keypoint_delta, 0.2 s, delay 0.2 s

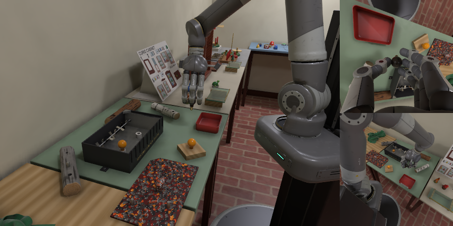R 102 378 953, -4 96 -26, -14 -27 -95, 26, tips 0 -25 177, 30 17 178, 0 24 179, -30 17 178. Base. Camera 528, 1 43 90, 100 -2 0

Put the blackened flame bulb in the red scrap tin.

R575525528481492470468495506t500509497i500500500m500487496r500500500
